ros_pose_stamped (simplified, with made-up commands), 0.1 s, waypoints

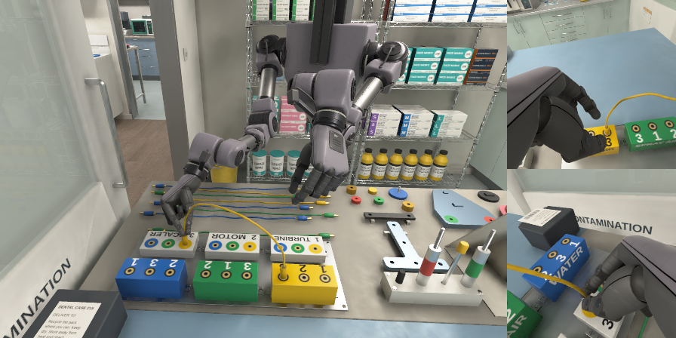R 772 -79 70, 43 56 -71, 69 -71 -15, 0, tips 12 39 124, 21 50 126, 5 45 63, -12 43 56, -28 40 51. L 707 175 224, 25 -36 -90, -77 -64 4, 11, tips 15 -28 124, 22 -65 126, 5 -44 74, -11 -40 66, -27 -37 60. Base. Camera 1159 331 537, -76 -43 -48, -49 87 1
right_pose: {position: {x: 0.7715, y: -0.0791, z: 0.0695}, orientation: {x: -0.866, y: -0.320, z: -0.324, w: 0.206}}
right_gripper: {position: 0.0000}
right_thumb: {thumb_x: 0.0119, thumb_y: 0.0387, thumb_z: 0.1245}
right_index: {index_x: 0.0207, index_y: 0.0501, index_z: 0.1255}
right_middle: {middle_x: 0.0050, middle_y: 0.0448, middle_z: 0.0630}
right_ring: {ring_x: -0.0118, ring_y: 0.0426, ring_z: 0.0557}
right_little: {little_x: -0.0278, little_y: 0.0403, little_z: 0.0512}
left_pose: {position: {x: 0.7071, y: 0.1746, z: 0.2239}, orientation: {x: 0.885, y: -0.408, z: 0.194, w: 0.111}}
left_gripper: {position: 0.0113}
left_thumb: {thumb_x: 0.0152, thumb_y: -0.0280, thumb_z: 0.1244}
left_index: {index_x: 0.0220, index_y: -0.0646, index_z: 0.1259}
left_middle: {middle_x: 0.0050, middle_y: -0.0438, middle_z: 0.0739}
left_ring: {ring_x: -0.0113, ring_y: -0.0398, ring_z: 0.0660}
left_little: {little_x: -0.0270, little_y: -0.0373, little_z: 0.0595}
base: {forward: 0.0000, left: 0.0000, turn_left: 0.000}

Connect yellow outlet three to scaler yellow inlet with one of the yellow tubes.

right_pose: {position: {x: 0.7721, y: -0.0811, z: 0.0705}, orientation: {x: -0.866, y: -0.320, z: -0.326, w: 0.204}}
right_thumb: {thumb_x: 0.0149, thumb_y: 0.0321, thumb_z: 0.1240}
right_index: {index_x: 0.0212, index_y: 0.0603, index_z: 0.1251}
right_middle: {middle_x: 0.0050, middle_y: 0.0436, middle_z: 0.0708}
right_ring: {ring_x: -0.0117, ring_y: 0.0410, ring_z: 0.0635}
right_little: {little_x: -0.0272, little_y: 0.0382, little_z: 0.0563}
left_pose: {position: {x: 0.7041, y: 0.1800, z: 0.2233}, orientation: {x: 0.893, y: -0.399, z: 0.181, w: 0.100}}
left_gripper: {position: 0.0116}
left_thumb: {thumb_x: 0.0148, thumb_y: -0.0272, thumb_z: 0.1246}
left_index: {index_x: 0.0218, index_y: -0.0646, index_z: 0.1250}
left_middle: {middle_x: 0.0050, middle_y: -0.0441, middle_z: 0.0730}
left_ring: {ring_x: -0.0116, ring_y: -0.0401, ring_z: 0.0648}
left_little: {little_x: -0.0275, little_y: -0.0379, little_z: 0.0581}
base: {forward: 0.0001, left: 0.0000, turn_left: 0.000}
